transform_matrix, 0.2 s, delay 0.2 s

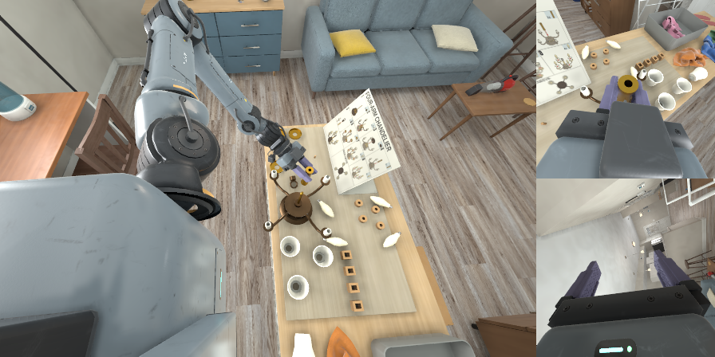R 579 -395 1483, 98 -5 18, 18 24 -95, 94. L 344 379 1087, 67 -57 -47, -65 -76 0, 28. Base. Head 85 63. Camera 165 62 1723, 4 44 -89, 100 -9 0
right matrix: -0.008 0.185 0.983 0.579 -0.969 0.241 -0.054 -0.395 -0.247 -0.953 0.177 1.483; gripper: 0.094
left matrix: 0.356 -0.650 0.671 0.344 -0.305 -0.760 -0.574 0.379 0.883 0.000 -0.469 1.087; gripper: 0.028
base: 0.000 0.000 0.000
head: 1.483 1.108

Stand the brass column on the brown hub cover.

right matrix: -0.009 0.184 0.983 0.579 -0.969 0.241 -0.054 -0.395 -0.247 -0.953 0.177 1.482
left matrix: 0.349 -0.664 0.662 0.329 -0.311 -0.748 -0.586 0.339 0.884 -0.001 -0.467 1.094; gripper: 0.000
head: 1.481 1.108
